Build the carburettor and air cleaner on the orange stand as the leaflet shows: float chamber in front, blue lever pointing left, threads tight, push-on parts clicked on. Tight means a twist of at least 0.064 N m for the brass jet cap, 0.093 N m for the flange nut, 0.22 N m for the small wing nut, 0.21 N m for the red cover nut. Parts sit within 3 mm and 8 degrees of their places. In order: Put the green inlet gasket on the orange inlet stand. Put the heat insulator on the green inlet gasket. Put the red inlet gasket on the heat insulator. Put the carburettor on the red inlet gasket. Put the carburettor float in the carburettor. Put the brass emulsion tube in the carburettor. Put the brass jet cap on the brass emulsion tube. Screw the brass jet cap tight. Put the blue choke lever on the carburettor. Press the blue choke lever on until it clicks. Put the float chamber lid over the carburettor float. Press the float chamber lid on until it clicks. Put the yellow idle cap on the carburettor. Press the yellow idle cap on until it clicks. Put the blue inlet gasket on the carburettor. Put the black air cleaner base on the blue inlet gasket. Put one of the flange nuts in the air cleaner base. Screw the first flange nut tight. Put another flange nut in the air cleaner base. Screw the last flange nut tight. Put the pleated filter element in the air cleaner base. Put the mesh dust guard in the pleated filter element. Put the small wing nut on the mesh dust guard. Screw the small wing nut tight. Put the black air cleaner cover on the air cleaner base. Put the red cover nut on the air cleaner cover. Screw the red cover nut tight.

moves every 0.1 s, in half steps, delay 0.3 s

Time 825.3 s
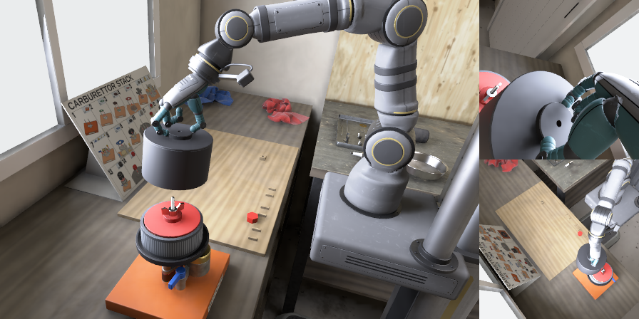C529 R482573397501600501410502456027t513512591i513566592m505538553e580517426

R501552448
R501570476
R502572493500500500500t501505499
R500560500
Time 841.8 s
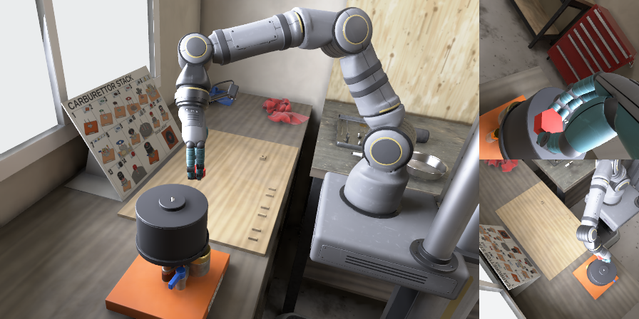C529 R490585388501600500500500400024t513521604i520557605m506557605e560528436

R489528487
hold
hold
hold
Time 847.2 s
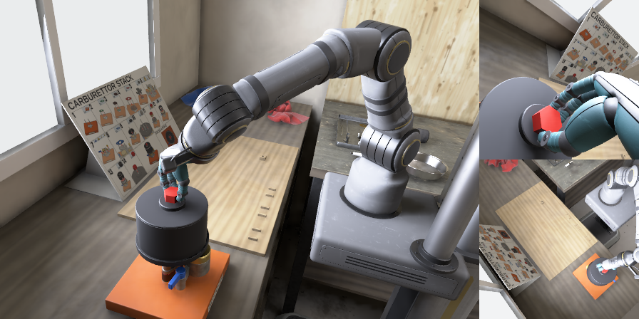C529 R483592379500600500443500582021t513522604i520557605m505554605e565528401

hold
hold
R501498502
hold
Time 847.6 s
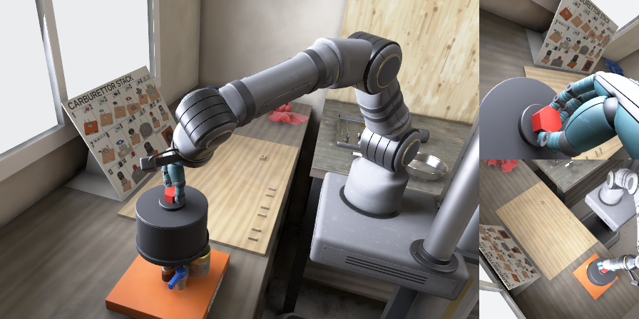C529 R483592379500600501461499592021t513521604i520557605m505552604e561532398

hold
hold
R501498502500500500500
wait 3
Rt502509498m500499500
Rt501505499i499497499
Rt500499500i500501500m500500499
Rm500501500
Rt500498500i500501500m500502500
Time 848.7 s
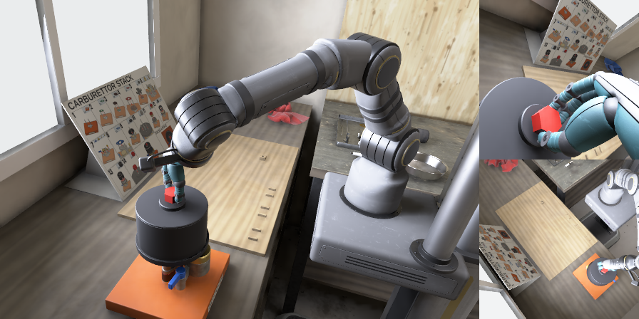C529 R483592379500600501462499592022t513521604i520558605m505553604e561533397

Rt500498500i500502500m500503500
Rt500497500i500503500m500504500
Rt500492500i500509500m500511501
Rm500511501
Rm500509501
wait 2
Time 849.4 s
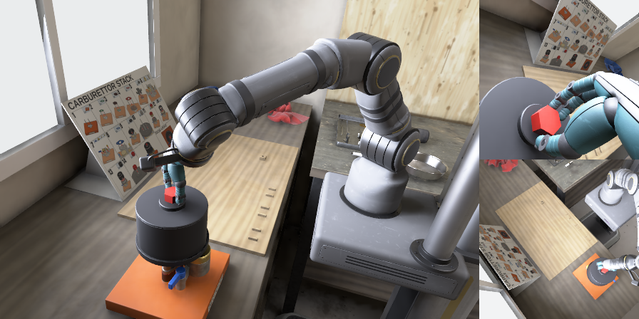C529 R483592379500600501461499592035t513515604i520564605m505561605e561533397

hold
R500496504
R500492504
R500484504498498501500
R500474504
R499472503
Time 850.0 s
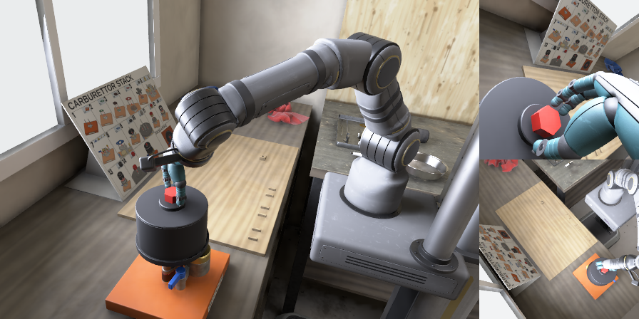C529 R483592379500600501461499592043t513511604i520568605m505567605e561533397

R499478503
R501486502
hold
hold
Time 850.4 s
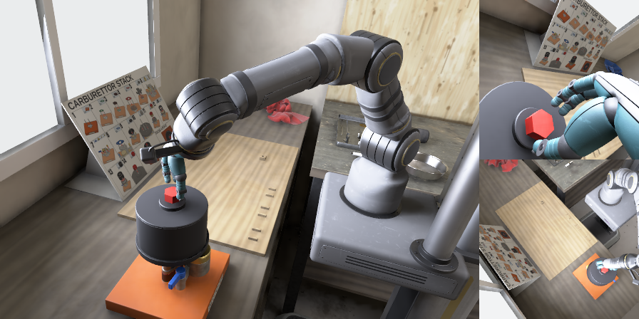C529 R483589379500600500461500592043t513511604i520568605m505567605e562532398

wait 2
Rt505502501i500504500m501502500
Rt526515499i501517498m501512502
Rt543535488i501534491m500534498
Rt540552472i501542481m499550487
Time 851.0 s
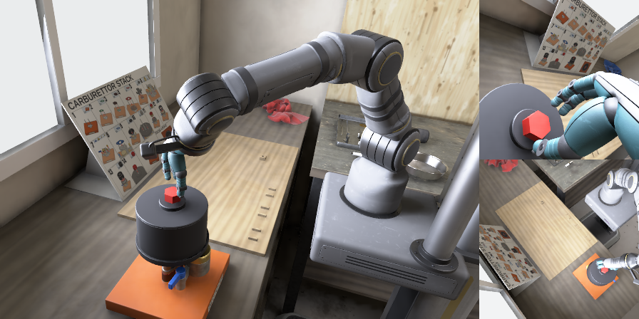C529 R483588379500600500461500592043t513511604i520568605m505567605e562532398

Rt516558462i501531483m498544483
Rt492547467m498525485
Rt488526482i500508493
Rt494508494i499502499m500504496
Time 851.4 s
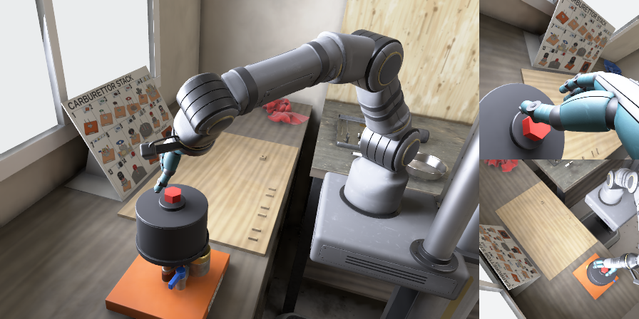C529 R483588379500600500461500592047t555540595i522600598m505599605e562532398

Rt496494505i494482514m499482511
Rt492481510i492453523m499441513
Rt483470509i494432518m501417486
Rt474462500i498441505m502435462
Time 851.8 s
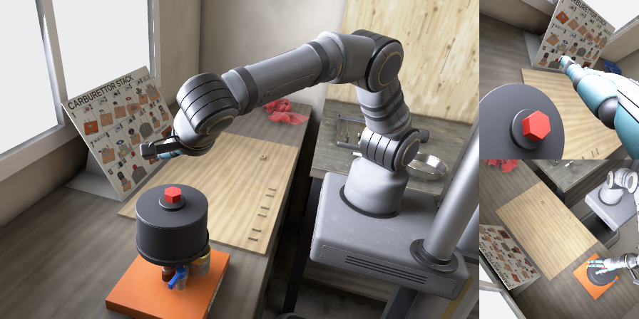C529 R483588379500600500461500592024t552584564i522617585m504624590e562532398

Rt476469494i500465498m502469463
Rt486481494m501493482
Rt492491497i500497499m501498494
Ri500499500m500500496
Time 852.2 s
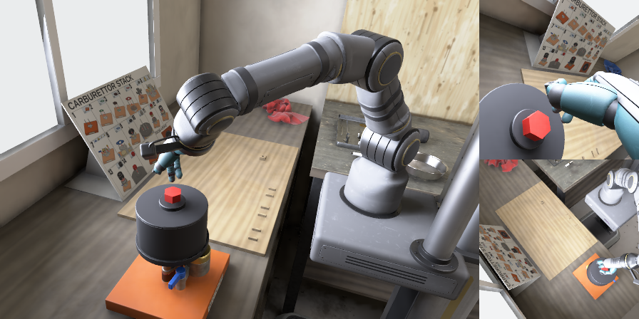C529 R483588379500600500461500592000t534558574i514555608m504543583e562532398

R502496506505500502500t497498499i500499500m500500497
R508492510513500506500i500499500
R514492514523500508500
R517496517529500512500
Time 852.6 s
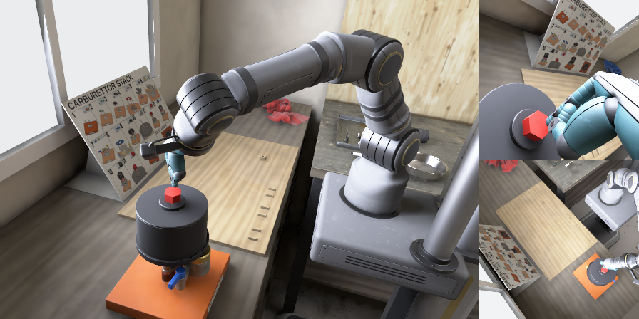C529 R483588379500600500461500592000t519538569i514541605m505537564e562532398

R517506517531500514500
R511516511530500512500
R507526506523500510500
R501536504
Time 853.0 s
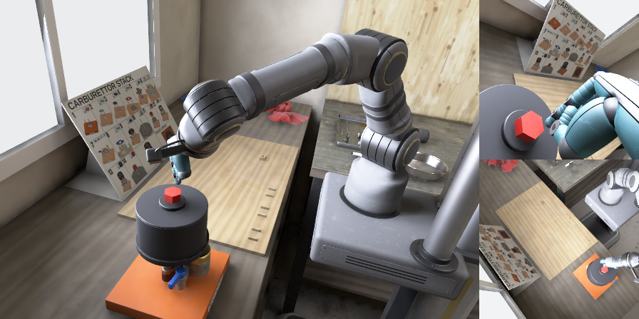C529 R485587381496599510461490591000t517537568i514540605m505537562e564531397

R505532496
R510522487
R510510477
R507504469
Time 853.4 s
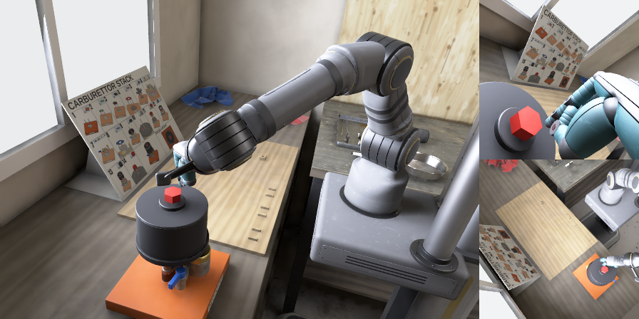C529 R486590382490597523462475589000t517537568i514540605m505537562e565532394

R500500468
R490500469
R482498475
R473498476
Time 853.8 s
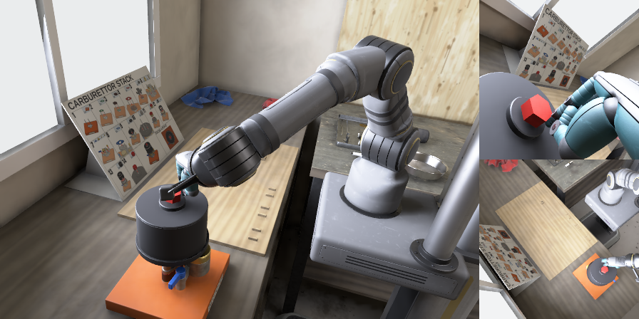C529 R487593379490597524462474589000t517537568i514540605m505537562e564533392

R464500486
R460500496
R461500511
R465498520
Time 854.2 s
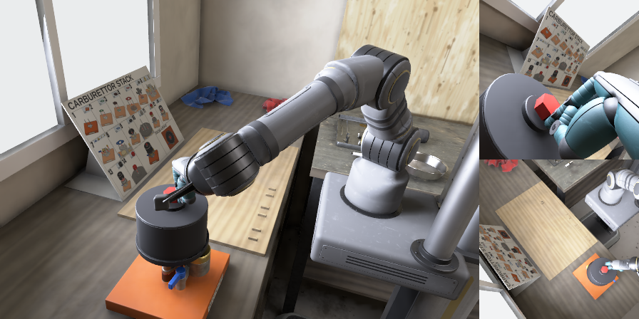C529 R486593374490597524462474589000t517537568i515538604m505537562e562537389

R473498530
R482498537
R494498541
R508498542i499504501
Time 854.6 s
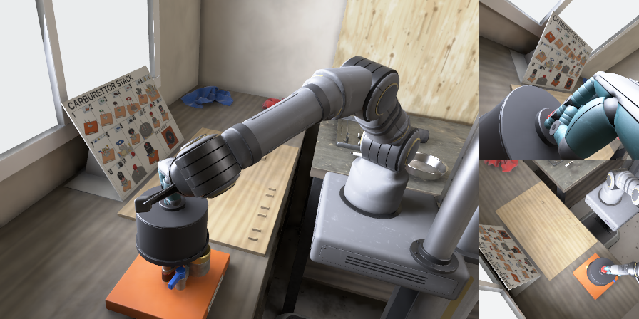C529 R480593374490597524462474589000t517537568i515538604m505537562e559541388

R520498535i499505502
R532498528
R538498515i499505501
R539498502i500502501
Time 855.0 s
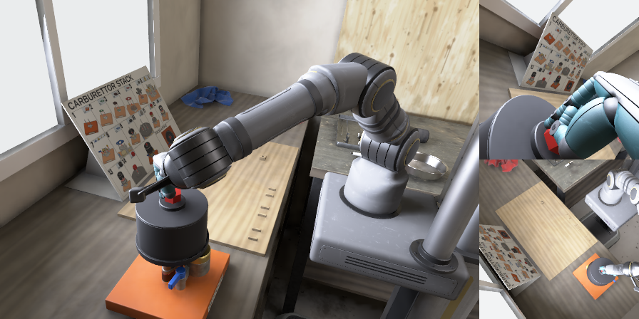C529 R478593379490597524462474589000t517537568i515538604m505537562e559539390

R536498488
R530498478
R520500469i500497499
R508500465i500495498
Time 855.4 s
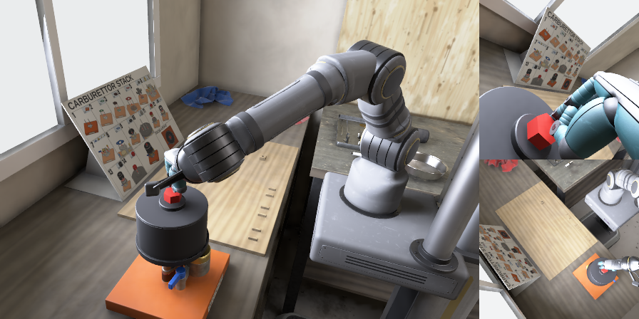C529 R483593382490597524462474589000t517537568i514543606m505537562e562535393

R494500464i501493498
R481500467500500500500i502490497
R465500475i502488496
R454500486i501495499
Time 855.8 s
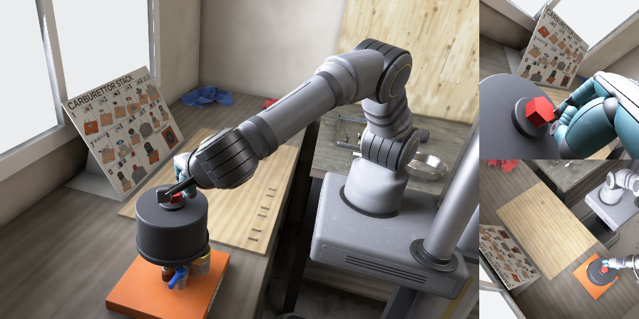C529 R487593378490597524462474589000t517537568i513548607m505537562e564534391

R457500504i500501501
R465498516
R473498525
R481498533i499503501
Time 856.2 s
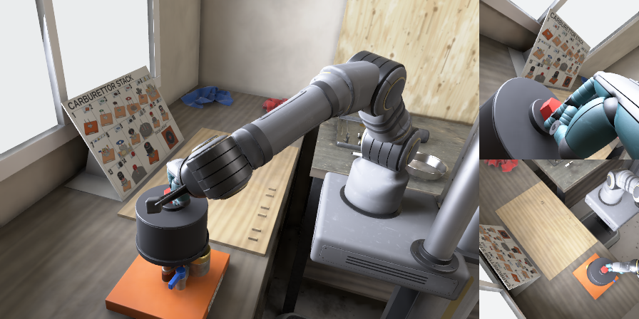C529 R485593373490597524462474589000t517537568i515536603m505537562e561539388

R490498540i499504501
R503498542
R519498538
R529498530
